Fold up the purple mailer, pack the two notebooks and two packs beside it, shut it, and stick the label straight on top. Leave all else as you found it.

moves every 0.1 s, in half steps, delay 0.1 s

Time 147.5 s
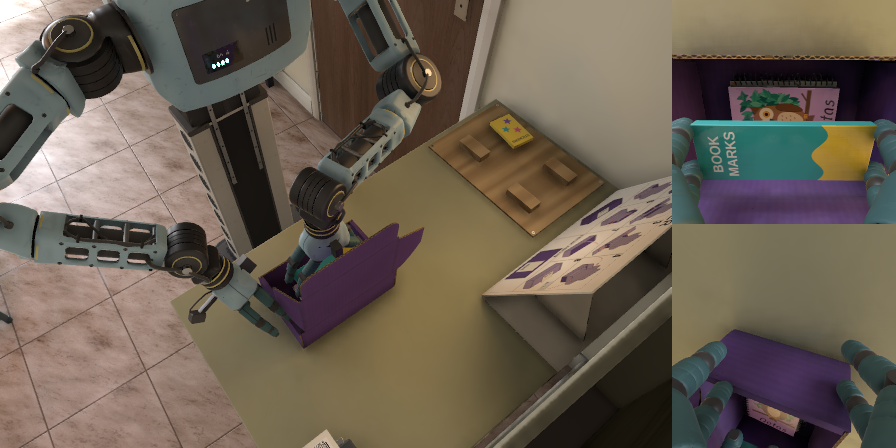C556 R455720350542591494438533571088t519448631i519552631m481553631r481448631e366632350 L485713368500600500582500558112t519573627i519426626m481426626r481573627e525662434

L504580498
L503560500
L502536501t500493503i500509504
hold
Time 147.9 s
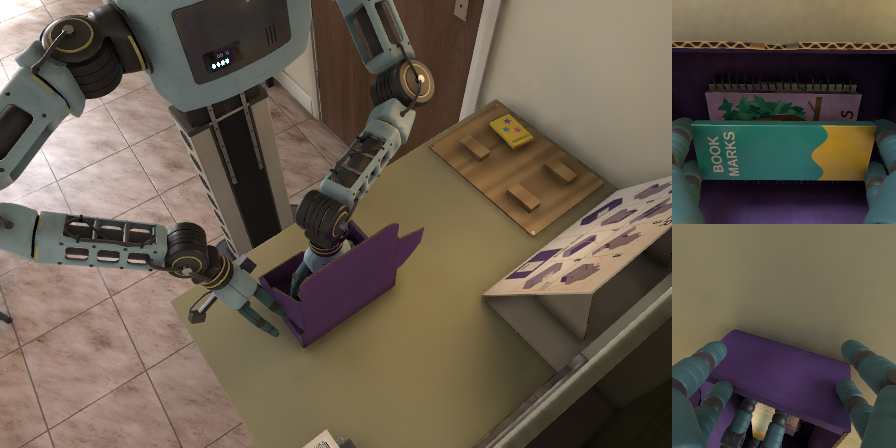C556 R455720350542591494438533571088t519448631i519552631m481553631r481448631e366632350 L486725367500600500582500558112t519573627i519426626m481426626r481573627e522665435

hold
Rr500523501
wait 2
L502498501t500496501i500504502m500505502r500494502
L502494501t500501500i500501500m500501500r500501500
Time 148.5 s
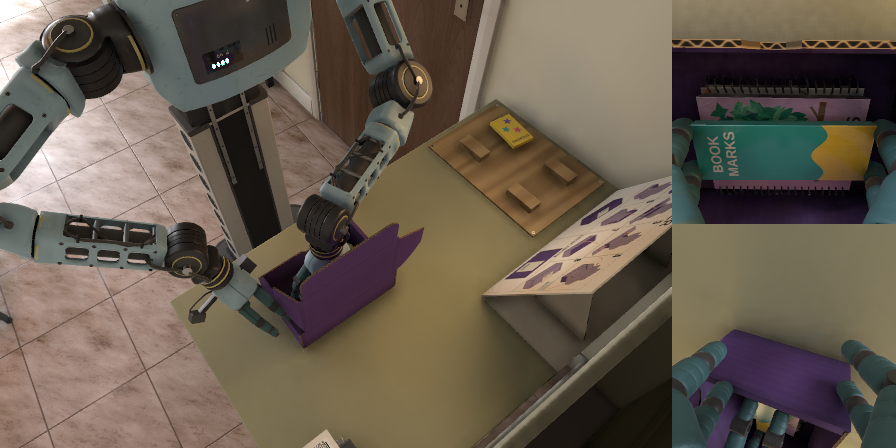C556 R455720351542591494438533571088t519448631i519552631m481553631r481448631e366632350 L486728367500600500582500558112t519573627i519426626m481426626r481573627e521666435

L502482501t500503499i500498499m500498499r500502499
L498462503t500504497i500496497m500496497r500504497e514486495
L495428511t500506496i500493495m500494496r500506496
L494400525500498500500i500494496m500494496r500506496
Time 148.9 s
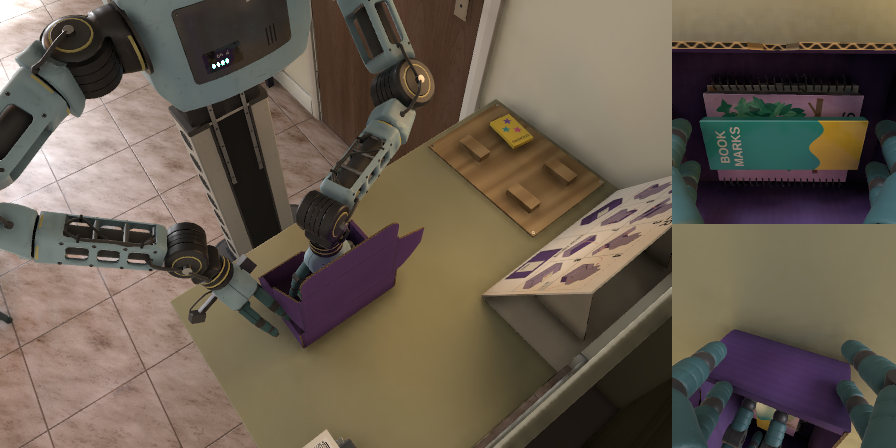C556 R455720351542591494438533571088t519448631i519552631m481553631r481448631e366632350 L486724368500600499582500558112t519576625i519423624m481423624r481576625e522665435

L519402549500488500500
L553422576500476500500t500502499i500499499m500498499
L588454597502464501500t500501499
L611480609503458500500
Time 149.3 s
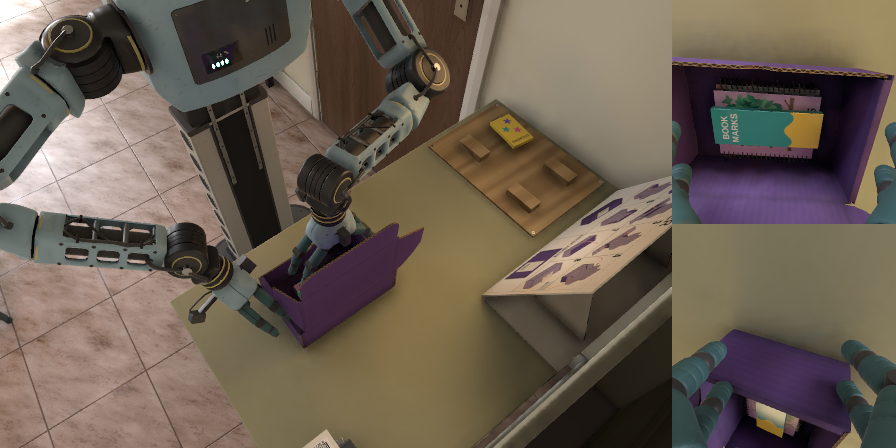C556 R455720350542590494438533571088t519448631i519552631m481553631r481448631e366632350 L490710375500600498577501564112t519581622i519418621m481419621r481581622e530663438

L622496612503454500500
L626504612503452500500
L629508612503452500500
L629508612503452500500
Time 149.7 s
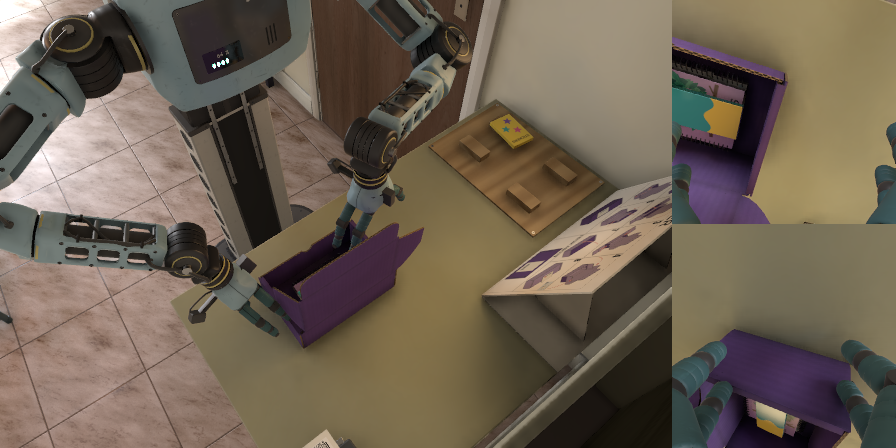C556 R455720351542591494438533571088t519448631i519552631m481553631r481448631e366632350 L508708393500600499559501581112t519581621i519419621m481418621r481581622e543664457

L628508614503452500500
L628506614503452500500
L628506614503452500500
L629506612503452500500
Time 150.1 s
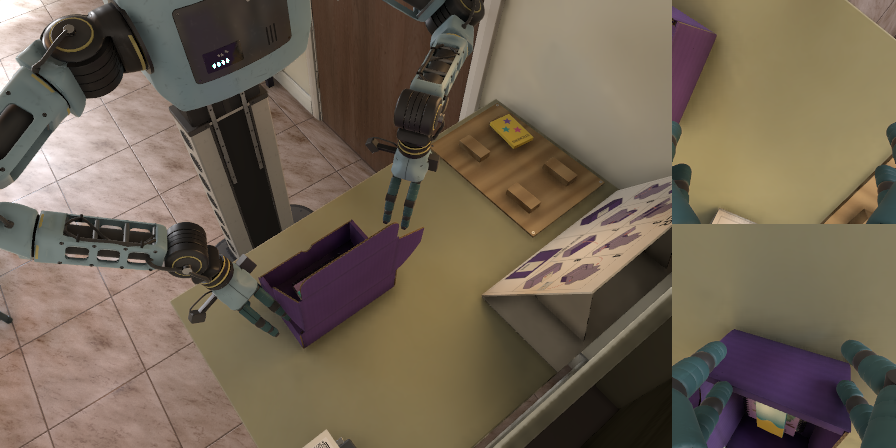C556 R455720351542591494438533571088t519448631i519552631m481553631r481448631e366632350 L529710410500600499536501593112t519581621i519419621m481418621r481581622e551659481

L627506611501452498500
L627504611501452498500
L626504610501452498500
L626502610501452498500
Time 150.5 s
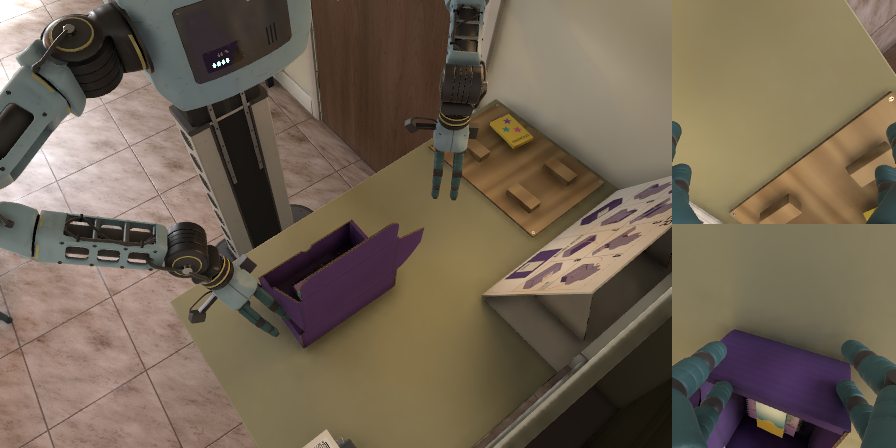C556 R455720351542591494438533571088t519448631i519552631m481553631r481448631e366632350 L549711428500600499509501600112t519581621i519419621m481418621r481581622e554645501

L626504610501452498500
L626504610501452498500
L628504609501452498500
L628502609501452498500
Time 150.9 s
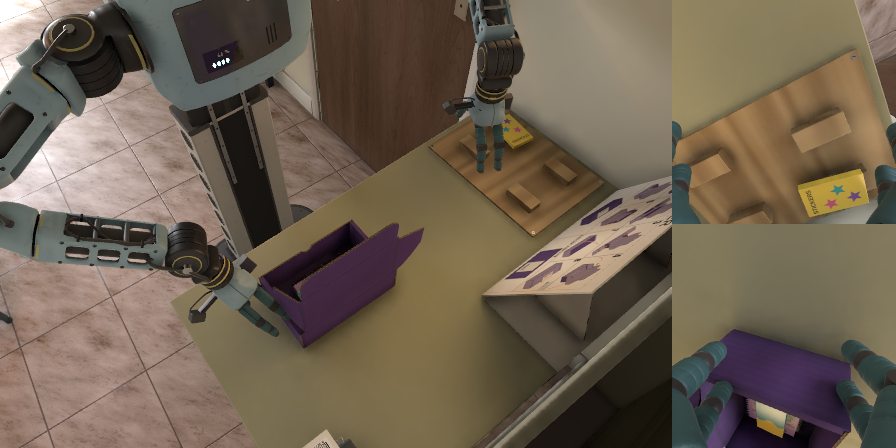C556 R455720351542591494438533571088t519448631i519552631m481553631r481448631e366632350 L569712446500600500483500598112t519581621i519419621m481418621r481581622e553628513

L628502609500452500500
L619502605500454500500
L586502576501468498500
L548500543501482498500
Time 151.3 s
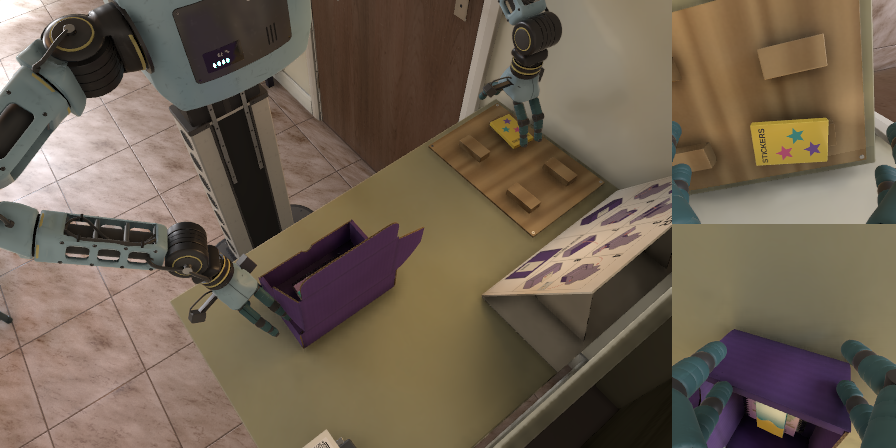C556 R455720351542591494438533571088t519448631i519552631m481553631r481448631e366632350 L589713463499600500458500591112t519581621i519419621m481418621r481581622e552619516

hold
Rm500499500
hold
Rm500499499
hold
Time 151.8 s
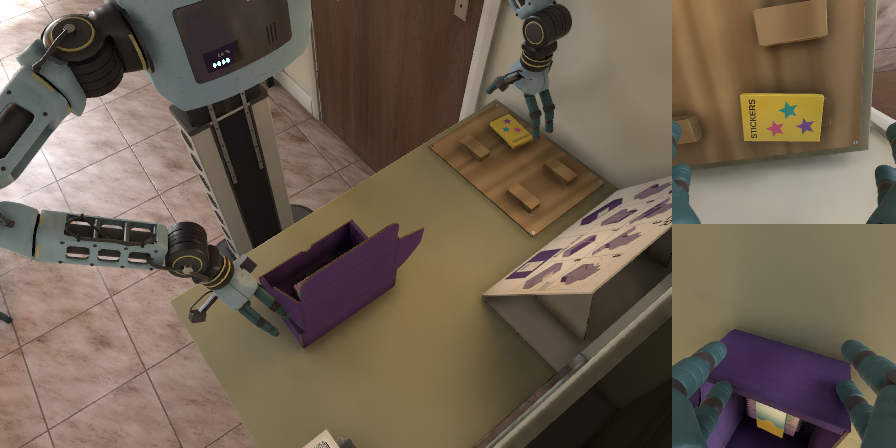C556 R455720351542591494438533571088t519448631i519552631m481552631r481448631e366632350 L594713466500600500453500588112t519581621i519419621m481418621r481581622e551618516

hold
L497498498
L495498496
Rm500500501
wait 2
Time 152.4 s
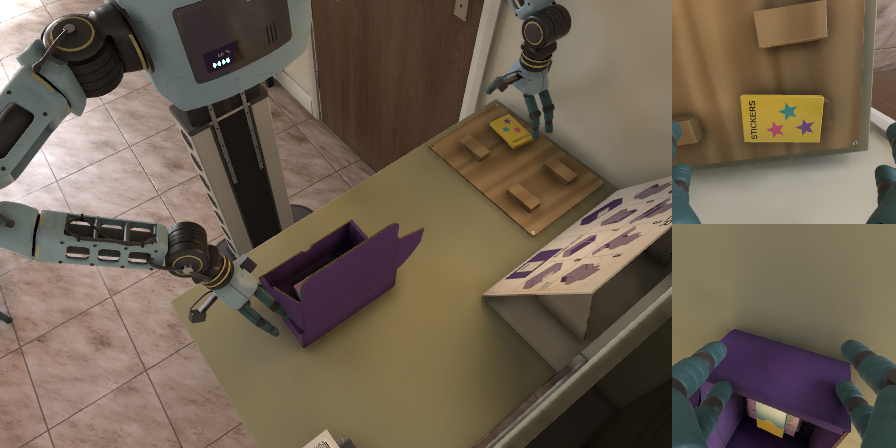C556 R455720351542591494438533571088t519448631i519552631m481552631r481448631e366632350 L593713466500600500453500588112t519581621i519419621m481418621r481581622e551618516

L498504499500522500500t500494505i500506505m500506504r500494504
L498508499500544500500t500488508i500512508m500512507r500488507
L498510499500560500500t500488508i500512508m500512508r500488508
L500510500500568500500t500487506i500513507m500512507r500489507
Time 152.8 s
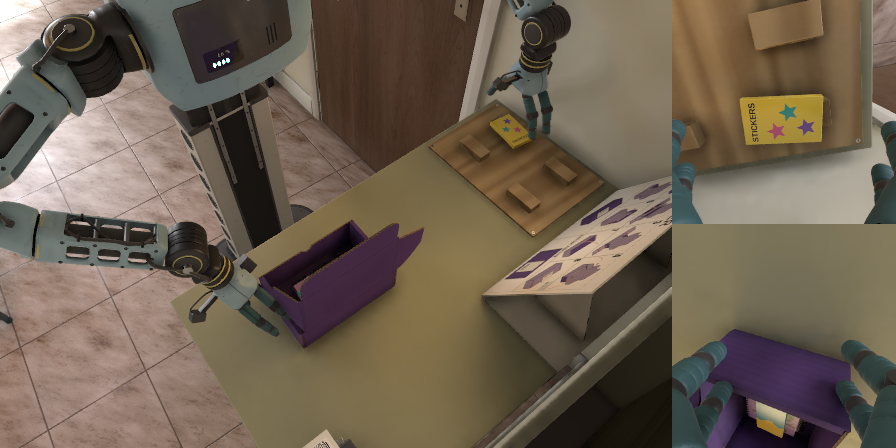C556 R455720351542591494438533571088t519448631i519552631m481552631r481448631e366632350 L593713466500600500462500592112t519576625i519423625m481423624r481577624e551619516

Rm500500499 L500510500500570500500t500488503i500512504m500511504r500490504
L500512500500570500500t500488501i500512502m500512502r500488502
L498512499501570498500t500487500i500513501m500511501r500489501
L498512499501570498500t500488500i500512500m500513500r500488500
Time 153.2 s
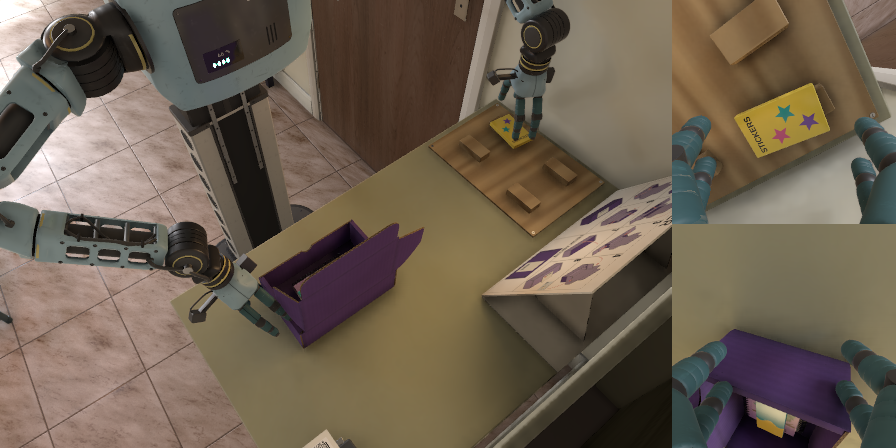C556 R455720351542591494438533571088t519448631i519552631m481552631r481448631e366632350 L593715466500600500499500600106t519560631i519438631m481437631r481564631e552620516

L498512499500572500500t500488500i500511500m500512500r500488500
Rm500500501 L498512499500572500500t500495500i500511500m500512500r500489500
L498510499500570500500t500495500i500504500m500505500r500496500
L498510499500570500500i500504500m500505500r500496500
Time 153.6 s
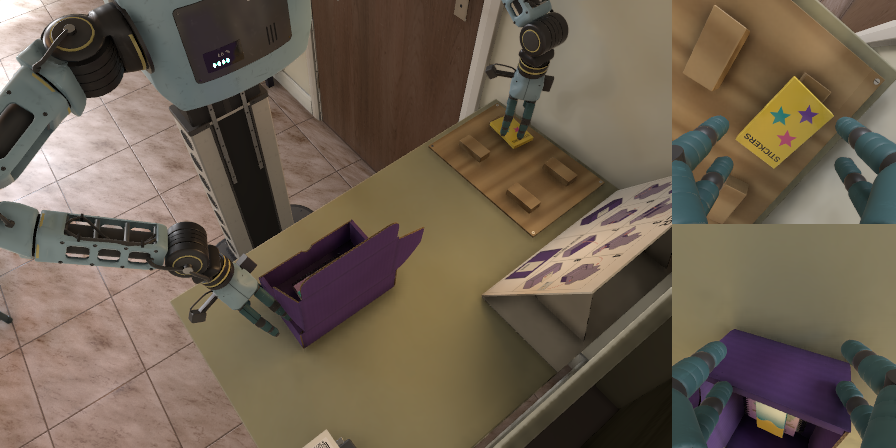C556 R455720351542591494438533571088t519448631i519552631m481552631r481448631e366632350 L593717466500600500538500593079t519547631i519451631m481451631r481550631e552622516

L498512499500570500500t500499500i500500499m500501500r500499500
L498512499500570500500t500496500i500506500m500507500r500493500
L498512499500564500500t500499500i500502500m500502500r500497500
L500512500500558500500t500496500i500505500m500505500r500496500
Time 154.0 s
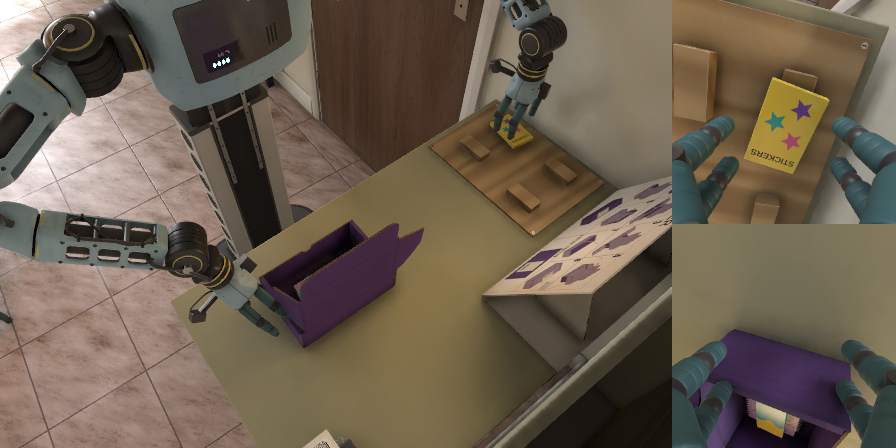C556 R455720351542591494438533571088t519448631i519552631m481552631r481448631e366632350 L593719466500600500570500572074t519544631i519455631m481455631r481546631e552623515

Rm500500499 L500514500500544500500t500501500i500500499m500499500r500499500
L500516500500530500500i500499500m500499500
L498518499501518498500i500499500
L498520499
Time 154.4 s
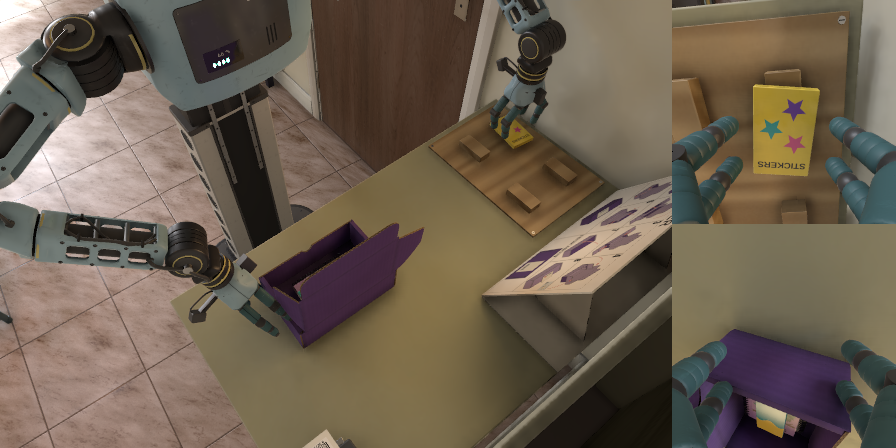C556 R455720351542591494438533571088t519448631i519552631m481552631r481448631e366632350 L593721466500600500587500550070t519543631i519457631m481457631r481543631e552625515

L498526499
Rm500500501 L498532499500500500500
L498526499
L497516500
